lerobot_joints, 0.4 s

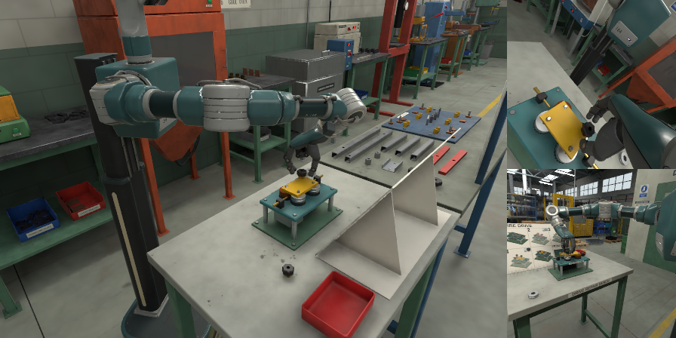R joints 95 19 -104 60 131 -103 -124, 542 -58 143, 0 0 -100, -97 25 0, 38, tips 16 20 125, 24 73 126, 6 74 125, -10 41 61, -22 40 55. Torso joints 718. Base. Camera 585 -860 566, -20 86 -46, 98 21 -3
{"j1.pos": 95.3, "j2.pos": 18.8, "j3.pos": -104.5, "j4.pos": 60.1, "j5.pos": 130.9, "j6.pos": -103.1, "j7.pos": -124.4, "grip.pos": 40, "thumb_x.pos": 15.5, "thumb_y.pos": 20.1, "thumb_z.pos": 124.6, "index_x.pos": 23.6, "index_y.pos": 73.0, "index_z.pos": 125.9, "middle_x.pos": 6.2, "middle_y.pos": 73.7, "middle_z.pos": 125.1, "ring_x.pos": -10.3, "ring_y.pos": 41.0, "ring_z.pos": 60.5, "little_x.pos": -21.8, "little_y.pos": 40.3, "little_z.pos": 54.6, "t1.pos": 718.5, "forward.pos": 0.0, "left.pos": 0.0, "turn_left.pos": 0.0}

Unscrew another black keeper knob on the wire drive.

{"j1.pos": 97.5, "j2.pos": 35.6, "j3.pos": -105.5, "j4.pos": 79.8, "j5.pos": 135.2, "j6.pos": -69.8, "j7.pos": -78.4, "grip.pos": 39, "thumb_x.pos": 15.2, "thumb_y.pos": 20.8, "thumb_z.pos": 124.7, "index_x.pos": 23.6, "index_y.pos": 73.0, "index_z.pos": 125.1, "middle_x.pos": 6.3, "middle_y.pos": 72.7, "middle_z.pos": 125.1, "ring_x.pos": -10.3, "ring_y.pos": 41.1, "ring_z.pos": 63.0, "little_x.pos": -21.8, "little_y.pos": 39.5, "little_z.pos": 58.6, "t1.pos": 719.7, "forward.pos": -0.1, "left.pos": 0.0, "turn_left.pos": 0.0}
